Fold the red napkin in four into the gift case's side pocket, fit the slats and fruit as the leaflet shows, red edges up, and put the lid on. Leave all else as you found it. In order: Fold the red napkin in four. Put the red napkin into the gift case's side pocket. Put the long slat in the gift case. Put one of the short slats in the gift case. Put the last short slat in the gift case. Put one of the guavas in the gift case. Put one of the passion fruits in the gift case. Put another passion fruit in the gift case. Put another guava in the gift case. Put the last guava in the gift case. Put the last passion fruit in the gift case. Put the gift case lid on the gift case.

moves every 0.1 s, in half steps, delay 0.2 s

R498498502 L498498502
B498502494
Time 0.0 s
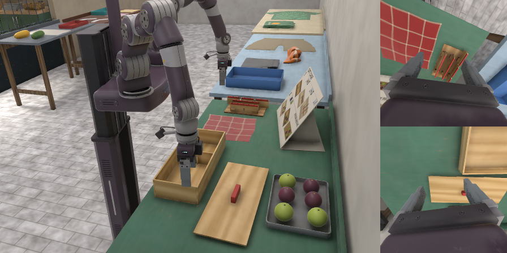C527 R491658472499600501516499599094e475538497 L538654683501600500515500599094e506538666

B494506479
R496498502 B490510462
B487513450
B486514449
L498500502 B488512457
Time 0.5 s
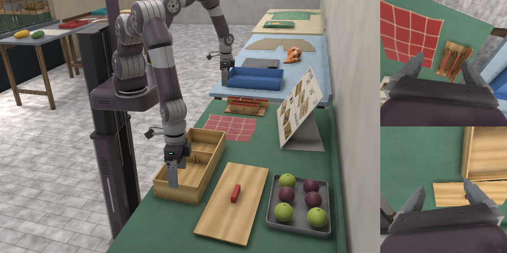C527 R476658472499600501525499597094e462538498 L543654677500600500525499597094e509538663

B492507474
hold
hold
hold
hold
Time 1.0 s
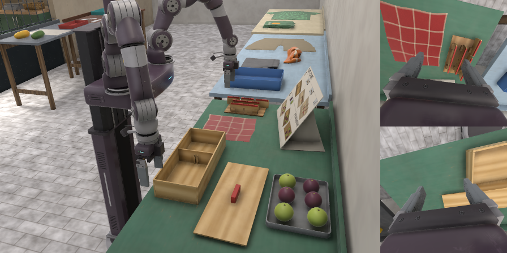C527 R462658473500600501533499594094e451538500 L546655672500600500533500594094e512538661

hold
hold
hold
hold
hold
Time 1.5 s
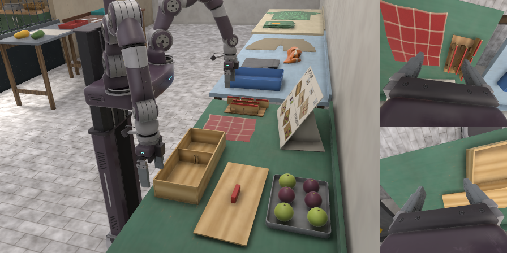C527 R462658473500600501533499594094e451538500 L546654672501600500533500594094e512538661

hold
R508500521500494500500 L498506502500514500495
R517504544500486500493 L498512504500528500490
R530506568500478500500 L500516504500534500500
R538508585500472498496 L500518504500536500494
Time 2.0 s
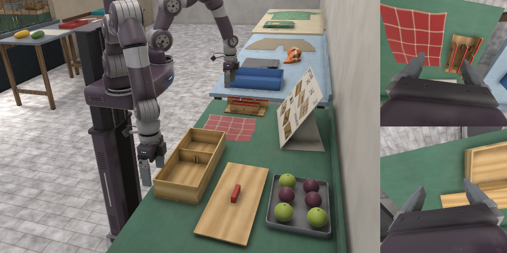C527 R464658477499600501528499596087e453537502 L546656672500600500542499591084e513539661

R541512595500468498500 L500518504500538500500
R543512598500468498496 L500516504500538500495
R543510598502468498500 L498516504500538500500
R543510596502468500496 L498516504500538498495
R543512596502468500500 L500516502498538498500
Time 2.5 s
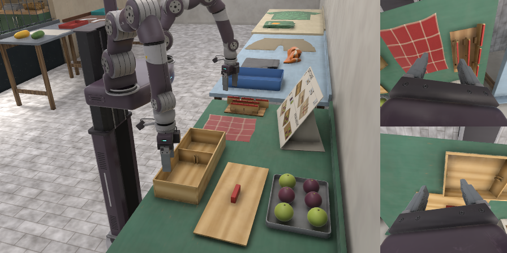C527 R476661501499600501501499600079e465536513 L546661673500600501571500571073e515543662

R545510598502468498495 L500516502500538500494
R545510598500468498500 L500518502500538500500
R545508596500468498496 L498518502500538500495
R547508594502468498500 L498516502500536500500
R545506594502468498495 L498516502500536498494
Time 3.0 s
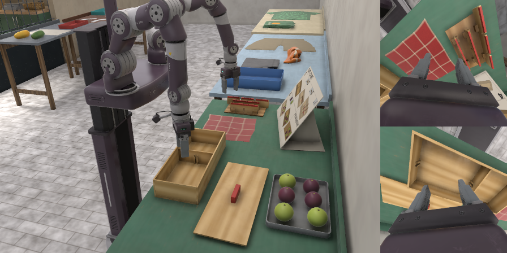C527 R487665527499600500472500596066e480539530 L547666674500600500591500541057e517547663

R545506594502468498500 L498516502500538498500
R547506594502468498496 L498516502500538500495
R549508596502468500500 L500516502500538500500
R549508596502468500495 L500516502500538500495
R547508594502468498500 L498516502500536500500
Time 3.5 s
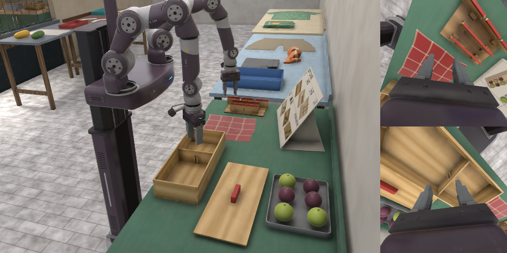C527 R498669552499600500445499583057e488542552 L547671674500600500600500507046e519551664

R545506596502468498496 L498516500500536500495
R545506596502468498500 L498514500500536498500
R545510598502468498496 L498512500500534498500
R545510598502468498500 L498508500500522500500
R545510598502468498495 L498502500500510500500
